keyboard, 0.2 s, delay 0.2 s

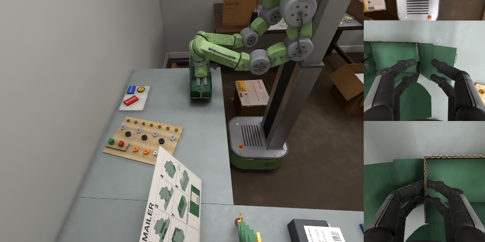R 73 802 1188, -1 100 0, -6 0 -100, 0, tips 18 -4 145, 18 9 144, -18 7 145, -18 -7 145. L 65 717 946, 8 99 8, -8 9 -99, 30, tips 18 21 147, 18 -26 147, -18 -21 146, -18 22 146. Base. Camera 852, -6 73 68, 100 8 0

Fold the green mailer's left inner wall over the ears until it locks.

L> a10 f15 s38 i9 z20 index 0 3 0
